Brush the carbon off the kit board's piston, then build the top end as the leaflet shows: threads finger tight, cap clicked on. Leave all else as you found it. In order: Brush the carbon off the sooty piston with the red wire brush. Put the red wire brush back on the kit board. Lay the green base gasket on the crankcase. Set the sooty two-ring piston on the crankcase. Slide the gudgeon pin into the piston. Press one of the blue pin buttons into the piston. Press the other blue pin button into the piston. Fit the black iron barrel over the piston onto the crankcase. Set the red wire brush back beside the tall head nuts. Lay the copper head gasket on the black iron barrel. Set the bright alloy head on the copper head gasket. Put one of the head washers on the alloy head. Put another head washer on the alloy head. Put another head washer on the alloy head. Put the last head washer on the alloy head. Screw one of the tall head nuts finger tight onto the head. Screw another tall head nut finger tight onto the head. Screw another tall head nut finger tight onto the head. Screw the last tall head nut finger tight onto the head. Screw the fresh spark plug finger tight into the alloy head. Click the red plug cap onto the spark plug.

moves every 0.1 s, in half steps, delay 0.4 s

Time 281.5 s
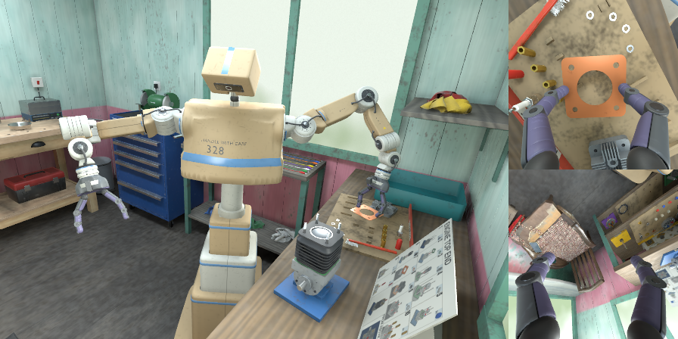C521 R391630450532589469592478533120t500432646i500568647e349577519 L635648529475595483444500583077t500548646i500453647e620537562

R499462502e501466498 Le511490493
R499458504e501466498 Le512490491
R499456504e501464498 L497498501e512488491
R499456502e501460498 L499498502501500498500e512488489
R499456502e501458498 Le511488487
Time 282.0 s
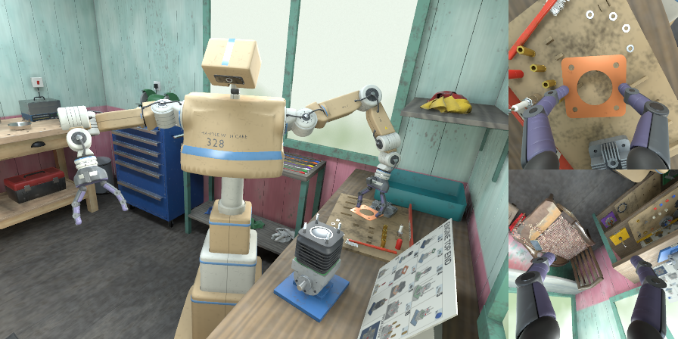C521 R391621450532589469592478533120t500432646i500568647e349569519 L635649529475595483444500583077t500548646i500453647e622535560

R497456501e501460498 Le511488487
R497458501e501460498 Le509488486
R499458502e501460498 L497496503e510490484
R499460502e500460500 Le509490482
R499466504e500464500 L499496502e507490481
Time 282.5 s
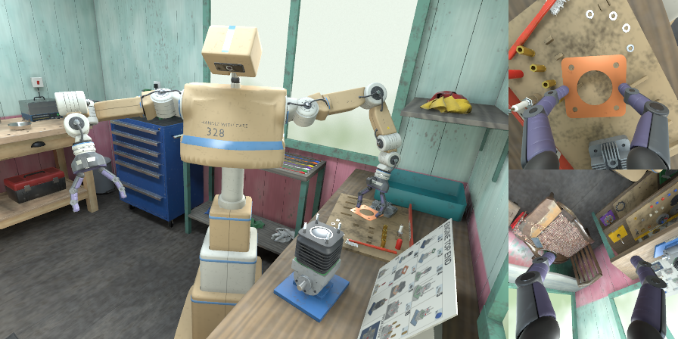C521 R391611450532589469592478533120t500432646i500568647e349558518 L635649529475595483444500583077t500548646i500453647e626532557

R499466504e500466500 Le506492483
R499470504e500468500 Le506492483
R499476502e500474500 Le506492483
R497480501e500480500 Le502494488
R497486503e500488500 Le502496494
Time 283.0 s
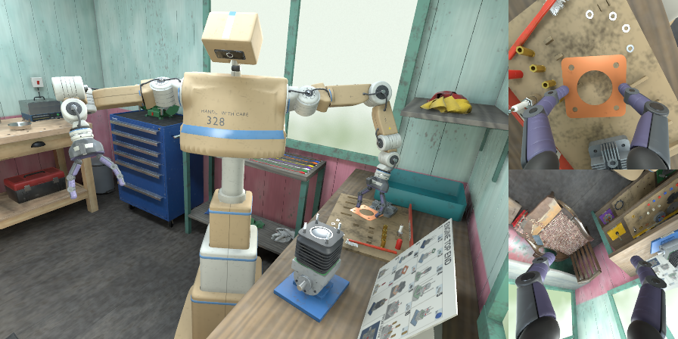C521 R391599450532589469592478533120t500432646i500568647e349547518 L635649529475595484444500583077t500548646i500453647e628530553

L499494502
hold
hold
R499496502
hold
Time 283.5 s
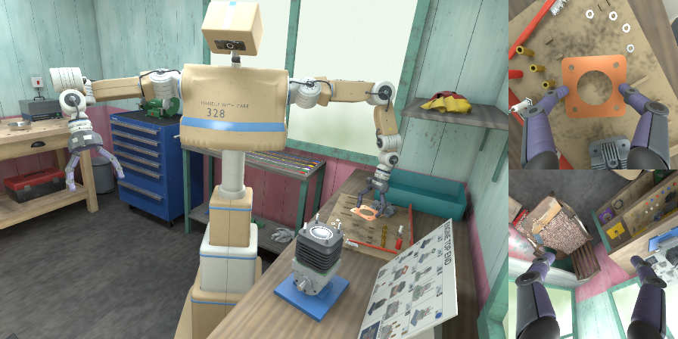C521 R391593450532589469592478533120t500432646i500568647e349541519 L635649529475596484444500583077t500548646i500453647e629529549

hold
L492492497497508497500
L486488491495516496500
L484484486496524494500
L479482480494530492500
L476480477493534491500
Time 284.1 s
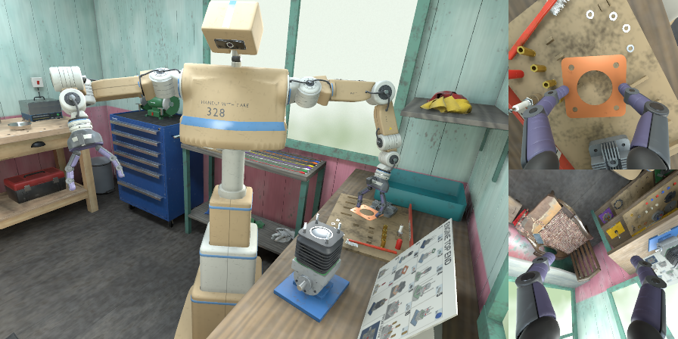C521 R391593450532589469592478533120t500432646i500568647e349541519 L635648529476596483445500583077t500548646i500453647e629528549

L476480477493534491500
L474480476493536489500
L475480474493536489500
L475478474493536491500
L474478476493536491500
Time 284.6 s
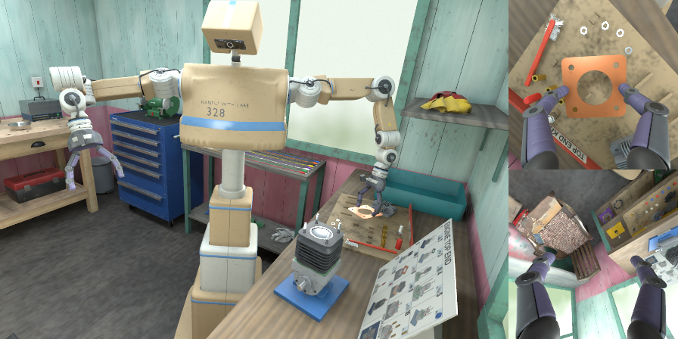C521 R391593450532589469592478533120t500432646i500568647e349541519 L630644523478596484469509595077t500548646i500453647e629525551

L474480476493534491500
L474480476493534491500
L474480476493534491500
L476480477493534491500
L476480477493536491500
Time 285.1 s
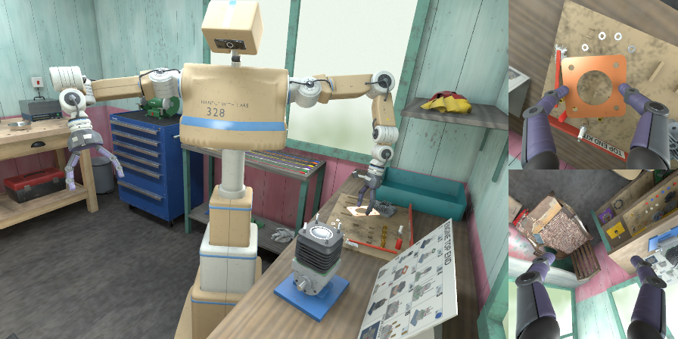C521 R391593450532589469592478533120t500432646i500568647e349541519 L623640516482597485504516599077t500548646i500454647e628521551

L474480476493536491500
L474478476495536490500
L474478476495534490500
L475480474495536490500
L475480474497536490500
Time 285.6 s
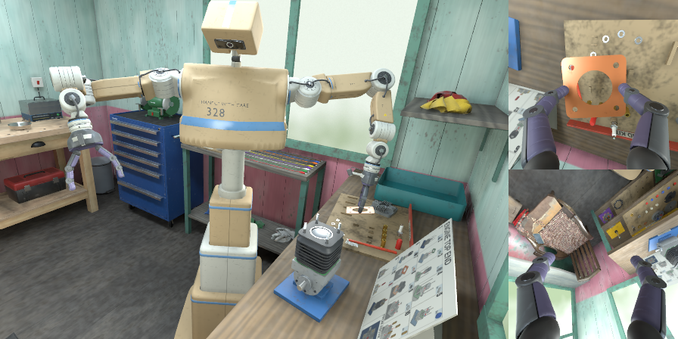C521 R391593450532589469592478533120t500432646i500568647e349541519 L617635509485598483537521590077t500548646i500454647e628519551

L474480476497534490500
L476480477497534490500
L474480476497536490500
L474480476497536490500
L475480474497536490500
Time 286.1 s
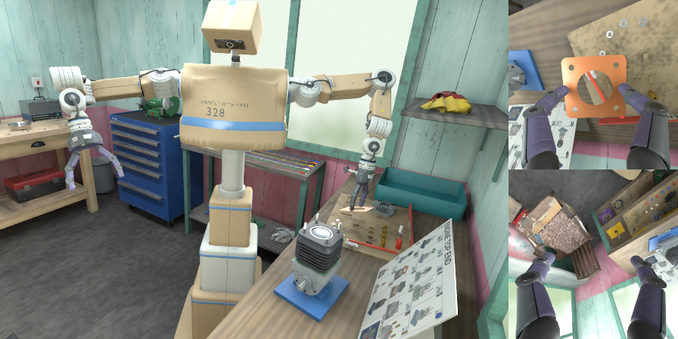C521 R391593450532589469592478533120t500432646i500568647e349541519 L610630502490598484567519572077t500548646i500453647e628520549

L476480477497536490500
L474480476497536490500
L474480476497536490500
L475480474497536490500
L476480477497536490500
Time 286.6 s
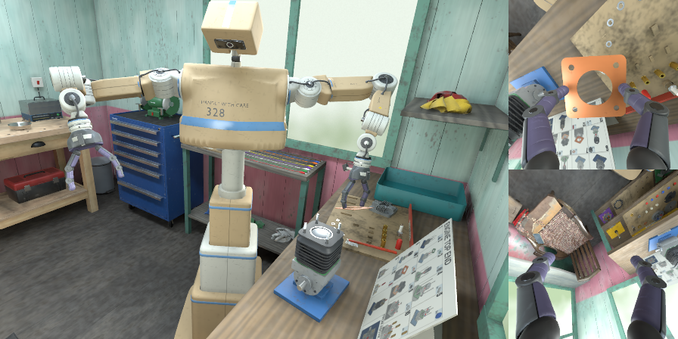C521 R391593450532589469592478533120t500432646i500568647e349541519 L604625494493599484589513544077t500548646i500453647e629523545

L474480476497536490500
L474480476498536489500
L477480475498536489500
L477480475500534489500
L474480476501534490500
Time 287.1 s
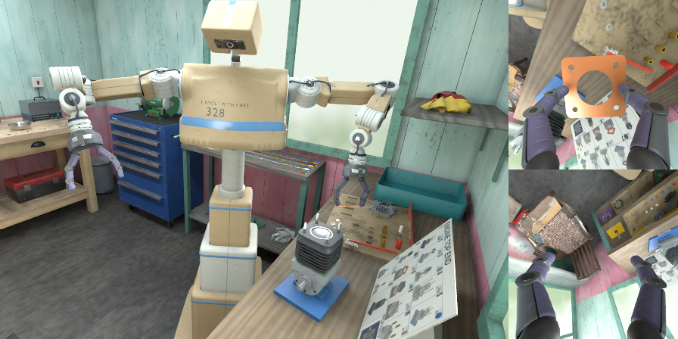C521 R391593450532589469592478533120t500432646i500568647e349541519 L597620487497599483599505511077t500548646i500453647e629529538

L474482478501536490500e489520447
L476482479499534491500e485494446
L478480478499532491500e486480449
L480480478501532490500e485474446
L479480476501534490500e481474445
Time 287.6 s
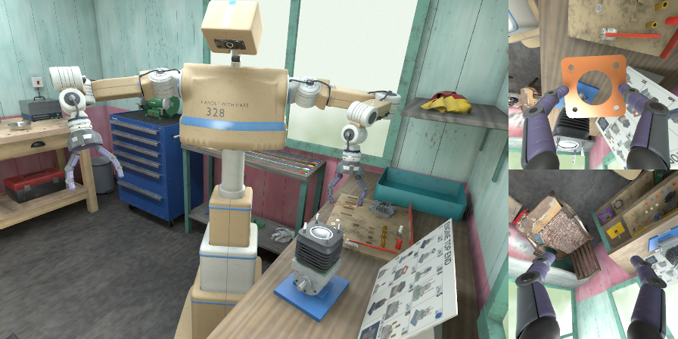C521 R391593450532589469592478533120t500432646i500568647e349541519 L590616480501599483597496477077t500548646i500453647e628537527

Re502500494 L477478475500534489500e478472448
L476480477500534489500e475474451
L476480477501536490500e472472452
L474480476503538491500e472468454
L476480477503536491500e470466458
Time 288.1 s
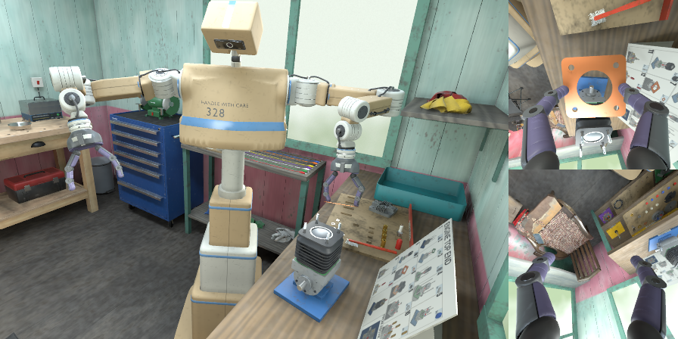C521 R391593450532589469592478533120t500432646i500568647e349541519 L585612474504599483586488450077t500548646i500453647e624532514

L476480477502536488500e465460456
L474480476502536488500e462456457
L477482475503534491500e460456463
L476482477503534491500e457456466
L476480477503536491500e457460470
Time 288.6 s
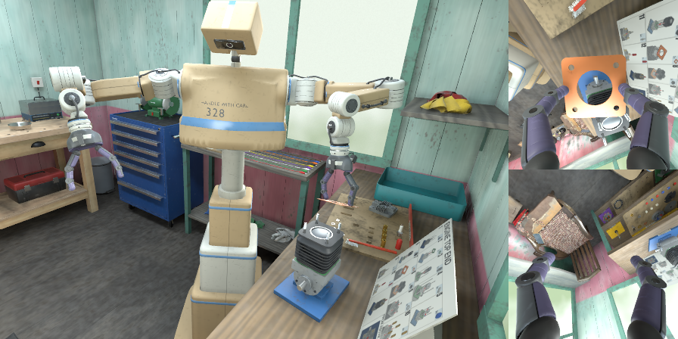C521 R391593450532589469592478533120t500432646i500568647e349541519 L578607466508598483559482422077t500548646i500453647e617524501

L476480477503536491500e459468473
L476484477503536491500
L476488477504536489500
L478490478504534489500
L477490475503536491500e455474478
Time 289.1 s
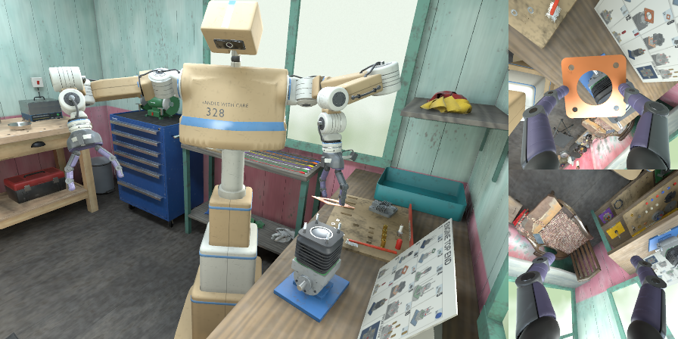C521 R391593450532589469592478533120t500432646i500568647e349541519 L571602459513598483528480406077t500548646i500453647e606512492

L476492477505536491500
L478494478506536489500
L478496478506534489500
L478496478506534489500
L478498478506534489500
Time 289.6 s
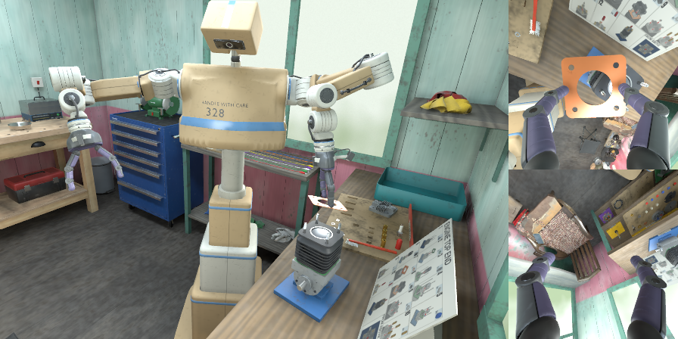C521 R391593450532589469592478533120t500432646i500568647e349541519 L564600451516597482493483402077t500548646i500453647e595507485

L478498478506534489500
L478498478506536489500
L480498478505534491500
L481498481505530493500
L486506486504522495500
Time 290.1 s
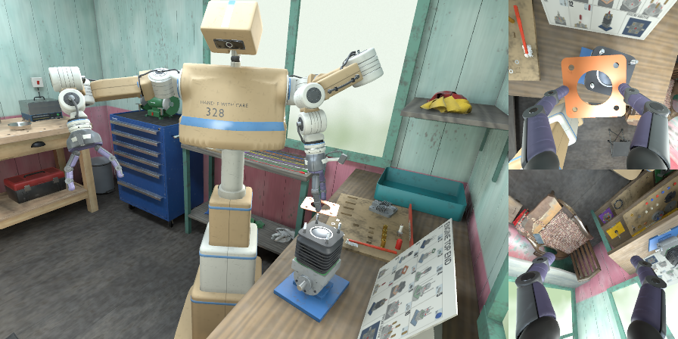C521 R390593450532589469592478533120t500432646i500568647e349541519 L558599444521596483459492409077t500548646i500453647e584505480

L492516493503514497500
L499514497501506498500
L502506501
hold
L503498503500500500500
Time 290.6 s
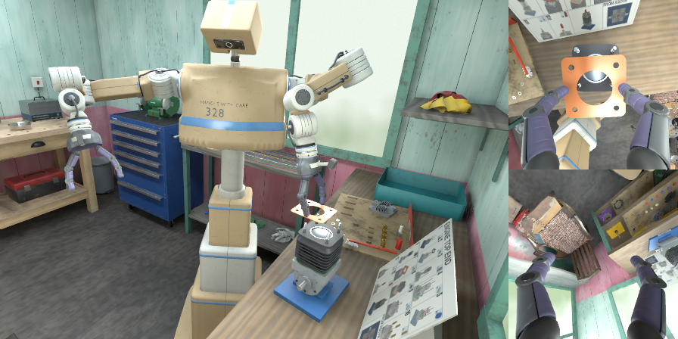C521 R390593450533589469592478533120t500432646i500568647e349541519 L552601439523596482436501423077t500548646i500453647e575505476

hold
hold
L501498503
hold
hold
L504498506
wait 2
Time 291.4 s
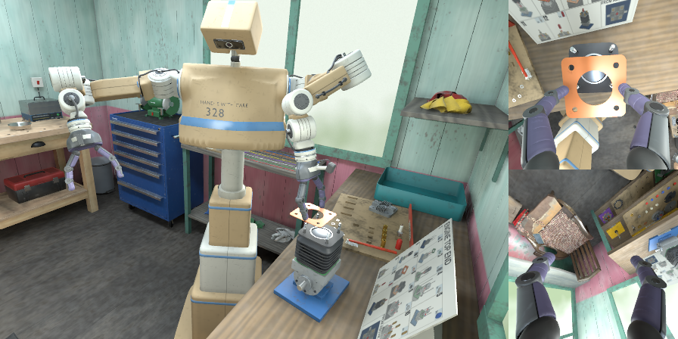C521 R390593450533589469592478533120t500432646i500568647e349541519 L552603438523595482435502424077t500548646i500453647e574507475

hold
L517500487
L533504473
L534510476
L525514483
L515510493
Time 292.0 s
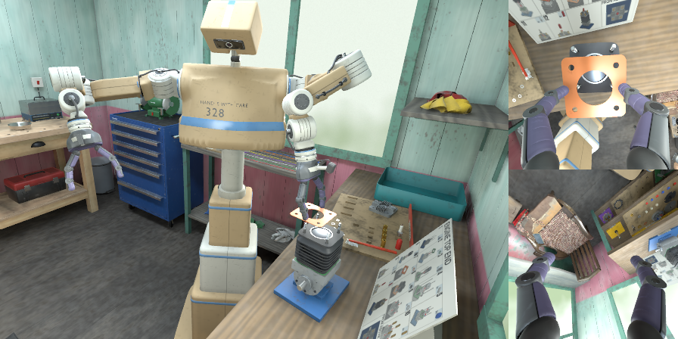C521 R390593450533589469592478533120t500432646i500568647e349541519 L552603438523595482435501424077t500548646i500453647e574507475

hold
hold
hold
L501504503
L503512503497502501500
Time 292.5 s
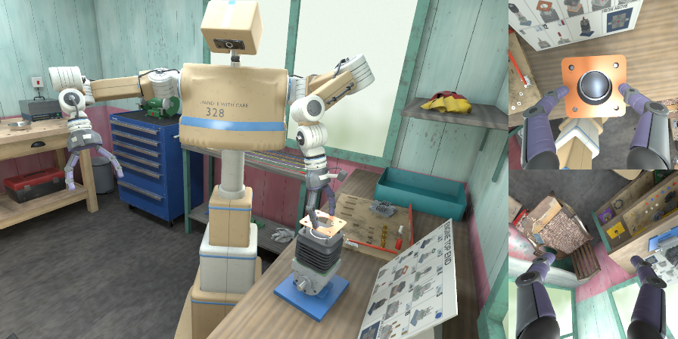C521 R391593450533589469592478533120t500432646i500568647e349541519 L559606433523596482435502424077t500548646i500453647e577510475

L503516503
L503516503500500500500
L501520503
L501522503e498526493
L501518504e500526494
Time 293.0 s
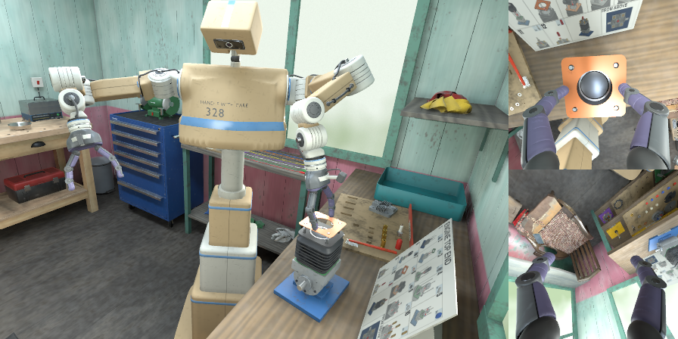C521 R390593450533589469592478533120t500432646i500568647e349541519 L559608433523595481435501424077t500548646i500453647e577511475

L503514503e498518495
L503508503
hold
hold
Lt500478497i500534494
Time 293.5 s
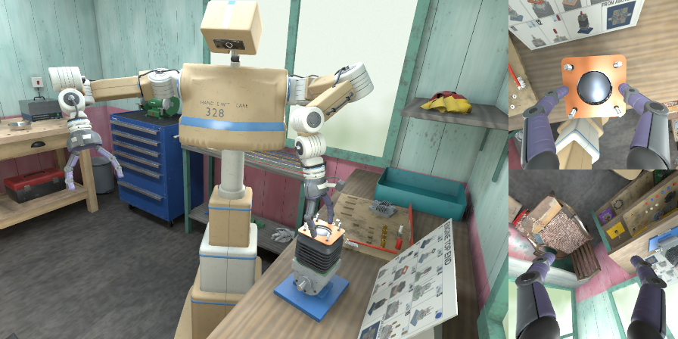C521 R390593450533589469592478533120t500432646i500568647e349541519 L559613433523595481435501424077t500547646i500453647e577516473

Lt500484499i500525497
Lt500496500i500508500
Lt500505500i500495500
Lt500506500i500493500
Lt500507500i500492500
hold
Lt500503500i500499500
L503496503
L503478503
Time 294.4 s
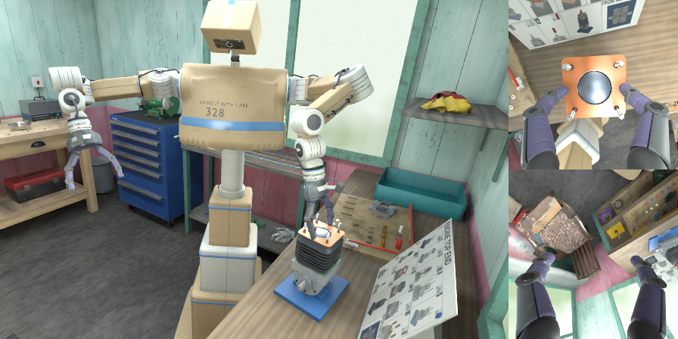C521 R390593450533589469592478533120t500432646i500568647e349541519 L559614433523595481434501424082t500550646i500451647e577517473

L501458504t500505500i500495500
L492444512502504501500t500514500i500484500
L481442525505508504500t500512500i500485500
L461462546511514506500
L443490560516520510500t500504500
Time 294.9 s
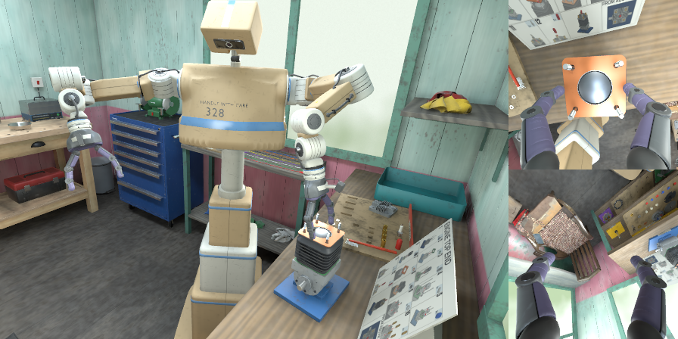C521 R390593450533589469592478533120t500432646i500568647e349541519 L559613433523595481434501424092t500555646i500447647e577515473

L436510567516522510500
L434520568515524512500t500501500
L437526565515524512500
L439528565514522514500e482520490
L445528561512520513500e478518490
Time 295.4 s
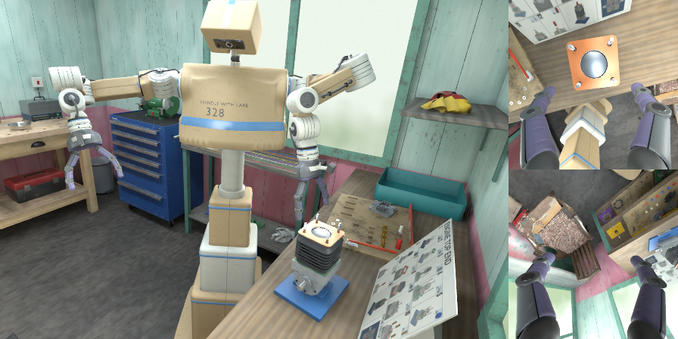C521 R390593450533589469592478533120t500432646i500568647e349541519 L550603441517597485427502432120t500568646i500432647e578508476

L452524553511518510500
L463518540508514507500
L476510527506510506500
L488504517
hold
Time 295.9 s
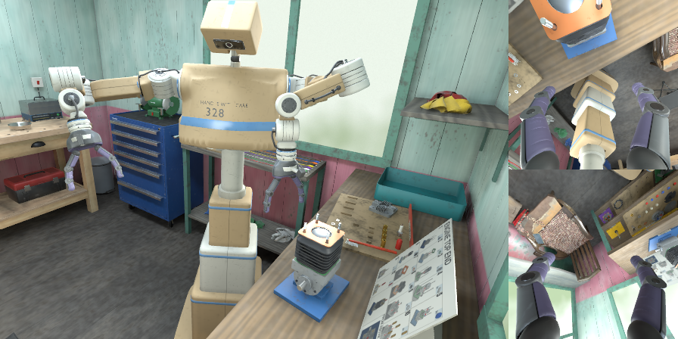C521 R390593450533589469592478533120t500432646i500568647e349541519 L532610459505600495414502449121t500569646i500431647e573512473

hold
hold
hold
hold
hold
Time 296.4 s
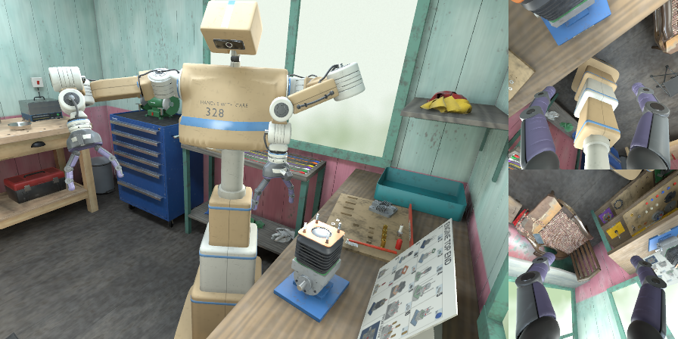C521 R390593450533589469592478533120t500432646i500568647e349541519 L526613465501600500410501456121t500569646i500431647e571515472

hold
B495499500
B483497500
B469494501
B461492501
B463492501
B473494501
hold
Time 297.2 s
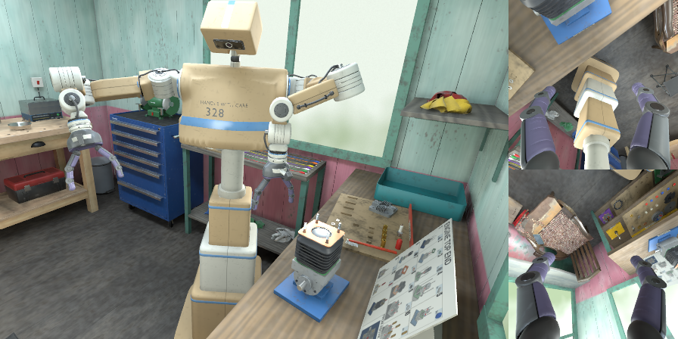C521 R390594452533589469592478533120t500432646i500568647e348541522 L525613467500600501410501456121t500569646i500431647e570515475

hold
hold
hold
hold
hold
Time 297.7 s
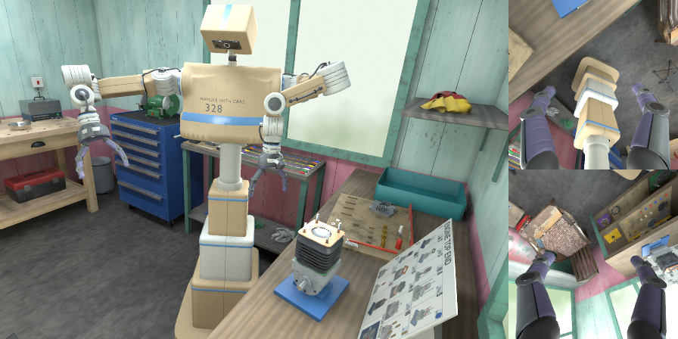C521 R387593470533589468592478533120t500432646i500568647e346541536 L522612485501600499410500456121t500569646i500431647e568515491

hold
hold
R504498499 L513510507500492500500
L523522519498484499500
L532532530496474499500
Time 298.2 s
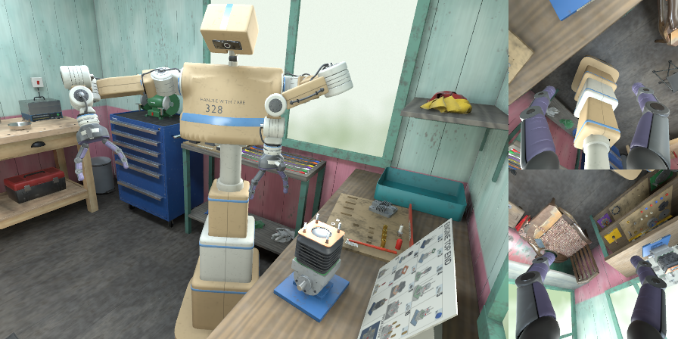C521 R387593468533589469592478533120t500432646i500568647e345541537 L523613484501600500410500456121t500569646i500431647e568515490

L540540537494468500500
L544546539494466500500
L544548539496464499500
L544548539496464499500
L546550539494464498500
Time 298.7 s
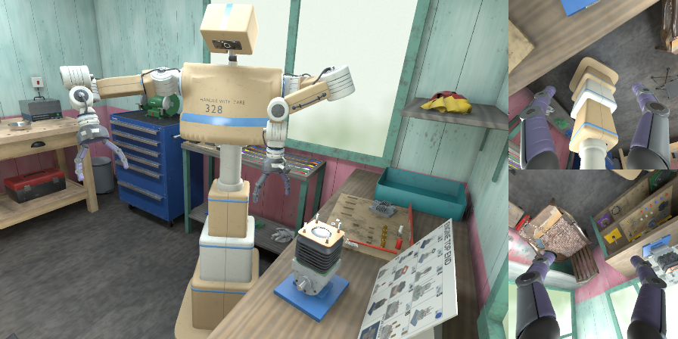C521 R387593468533589469592478533120t500432646i500568647e345541537 L527618487501600499416500446121t500569646i500431647e571518490

L546550539494464498500
L545548541494462498500
L546548539494462500500e537560521
L546550539496464501500e543564530
L546550539496464499500e541564534
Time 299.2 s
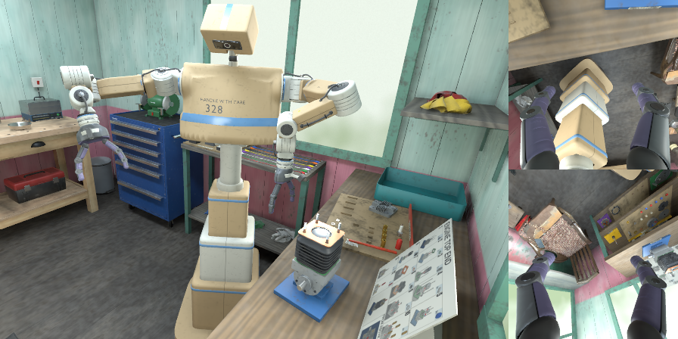C521 R387593468533589469592478533120t500432646i500568647e345541537 L538631496503600495439498421121t500569646i500431647e578530492

L546548539494462498500e540560537
L546538537494464500500e542544542
L546526537494464500500e550538550
L549512536493464502500e554520553
L553502538491464501500e552506550
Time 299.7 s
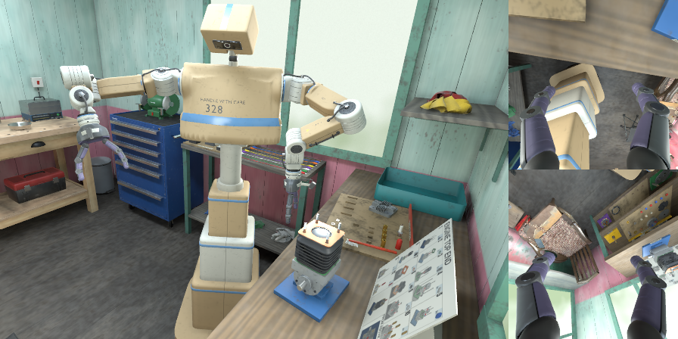C521 R388593468533589469592478533120t500432646i500568647e345541537 L550645507507599492470495405121t500569646i500431647e588546498

L551498535491462501500
L549500536493464502500
L551498535493464502500
L551498537493464502500e558492582
L551500537491464501500
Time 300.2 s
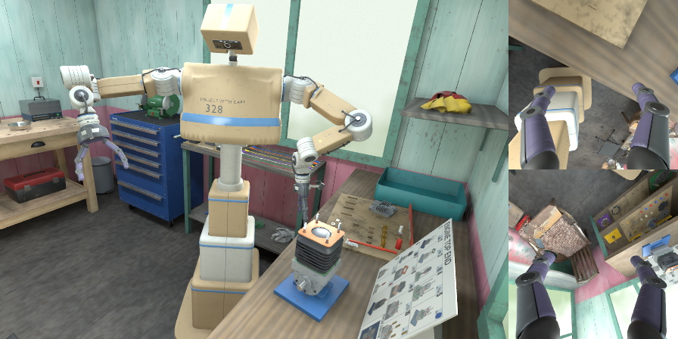C521 R388593468533589469592478533120t500432646i500568647e345541537 L564652516511599489504488401121t500569646i500431647e602554511

L551500535491464501500
L550498532490464503500
L552498533490464503500
L555498532490464503500
L555498532490464505500
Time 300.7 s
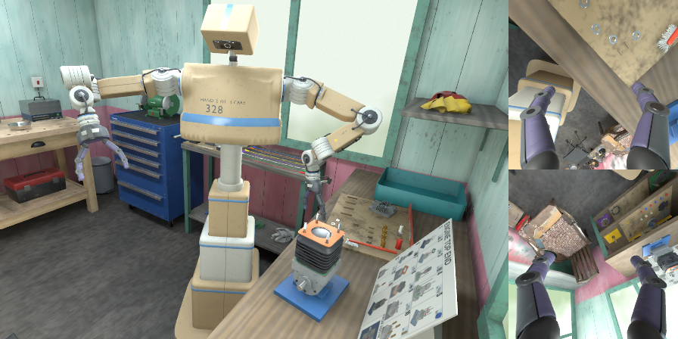C521 R388593468533589469592478533120t500432646i500568647e345541537 L577652526514598486538482409121t500569646i500431647e616552531

L555496530488466504500
L556496528489464502500
L556498528488464504500
L558500529488466504500
L560498529488466504500
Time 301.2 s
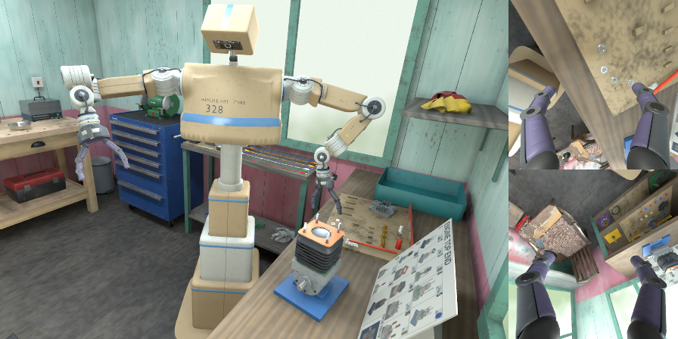C521 R388593468533589469592478533120t500432646i500568647e345541537 L592652534517597484567476429121t500569646i500431647e624543551

L558498529488464504500
L558498529488464504500
L560498529490464505500e502486507
L562498528490466505500e502488501
L563498526487466506500
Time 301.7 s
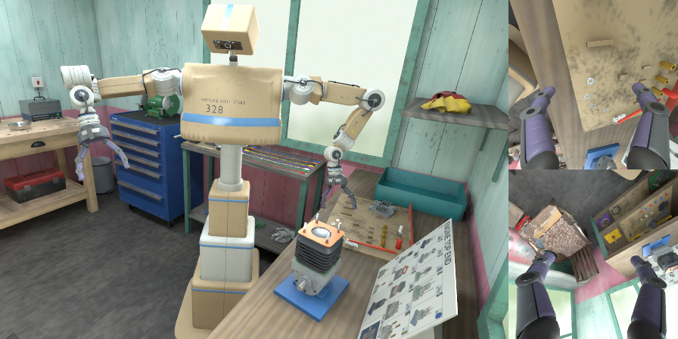C521 R388593468533589469592478533120t500432646i500568647e346541537 L608652542520596480587473458121t500569646i500431647e626536561

L563498526485464505500
L563498526487464506500
L563498526487466506500
L565498527487466506500
L565498525487466506500
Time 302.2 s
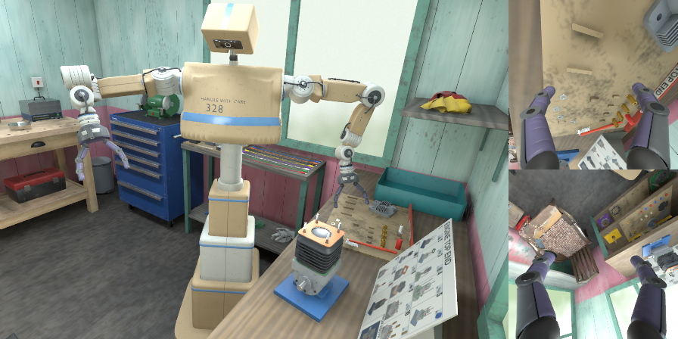C521 R388593468533589469592478533120t500432646i500568647e346541537 L625652549523595477596475492121t500569646i500431647e626532563

L563498526487466506500
L563498526487466506500
L563500526487466506500
L567498528485464505500
Re503500499 L565498527485464505500e497534501
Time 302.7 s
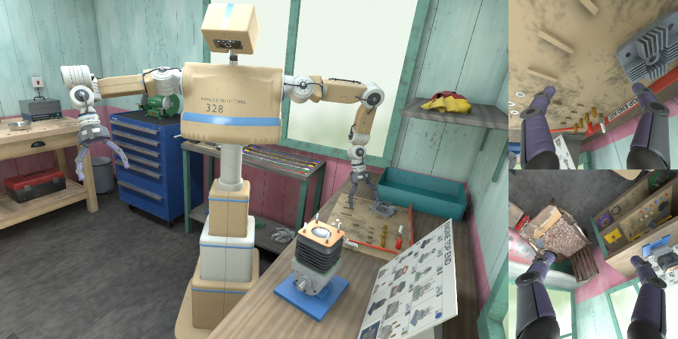C521 R388593468533589469592478533120t500432646i500568647e346541537 L643652555525593473595482527121t500569646i500431647e626532563

L559498525488468504500
L555498526490470505500
L541498516490478503500
L527498514495484502500
L512496508497492501500
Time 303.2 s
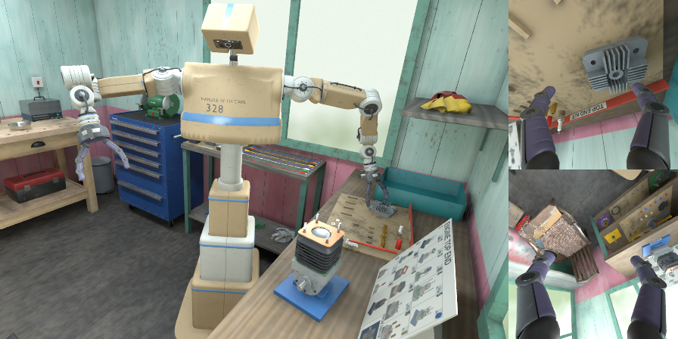C521 R388593468533589469592478533120t500432646i500568647e346541537 L659652561528591470584492554121t500569646i500431647e625540562

R497498501
hold
hold
hold
hold
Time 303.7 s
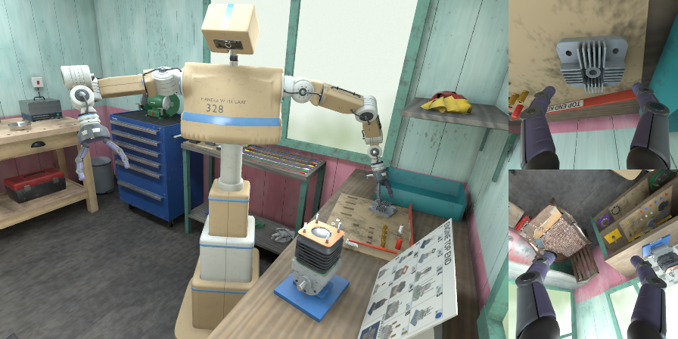C521 R388593468533589469592478533120t500432646i500568647e346541537 L671652565530590469571501571121t500569646i500431647e624547564

L497498503
L495498502
hold
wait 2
L499512502
L499528502501500498500
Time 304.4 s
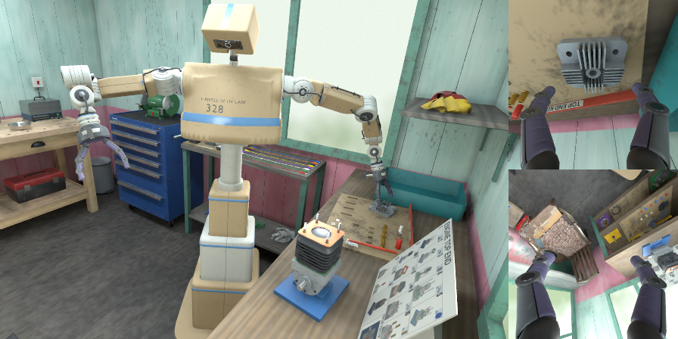C521 R388593468533589469592478533120t500432646i500568647e346541536 L670652566531590469570500571121t500569646i500431647e624547564

L499532502
L499530502
L499524504
L499518504
L499508502
hold
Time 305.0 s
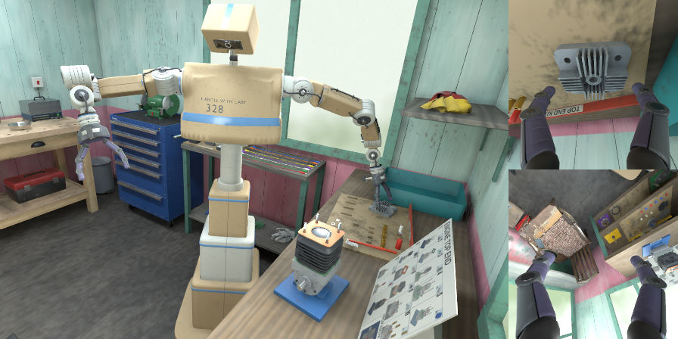C521 R388593468533589469592478533120t500432646i500568647e346541536 L670657565531590469571500571121t500569646i500431647e623552564

hold
hold
Lt500495500i500504500
hold
Lt500495500i500504500
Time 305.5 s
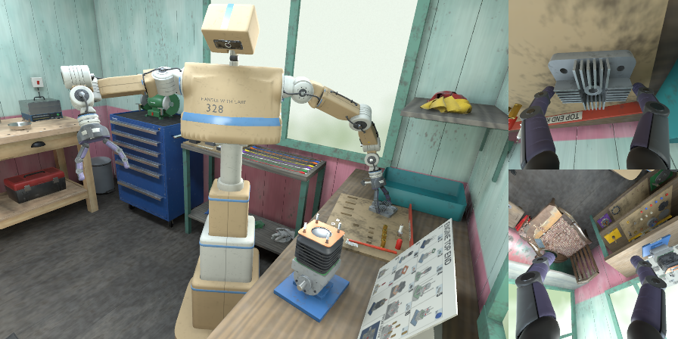C521 R388593468533589469592478533120t500432646i500568647e346541536 L670662566531590470570500571121t500569646i500431647e621557566

Lt500497500i500504500
Li500504500
Lt500498500i500504500
Lt500498500i500504500
Lt500497500i500504500
Lt500497500i500504500
Lt500497500i500499500
Lt500501500i500501500
Lt500492501i500515501
Lt500482501i500530500
Lt500474500i500540497
Li500538497
L499490502t500473499i500539496
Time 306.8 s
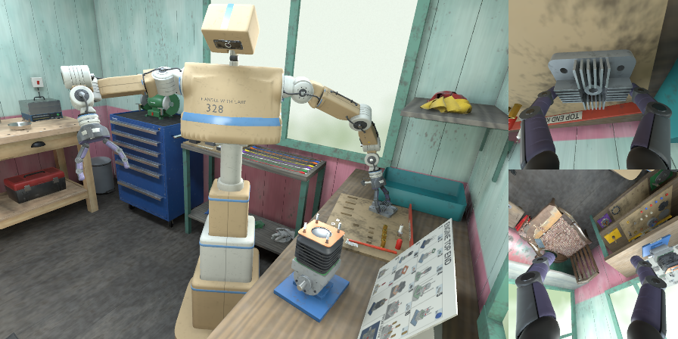C521 R388593468533589469592478533120t500432646i500568647e346541536 L670662566531590470570499571102t500560646i500441647e621557566

L499482502
L499474502
L497472501
L497478501
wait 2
L499494504
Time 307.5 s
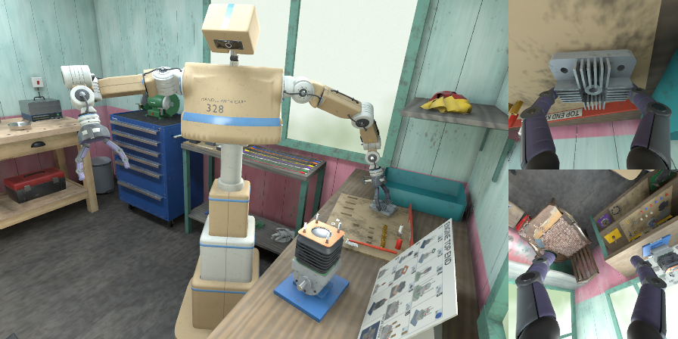C521 R388593468532589469592478533120t500432646i500568647e346541536 L670659566531590470570499571097t500558646i500444647e622554565

L497490501
L491478488
L482466473
L467462448500498500500
L455462429
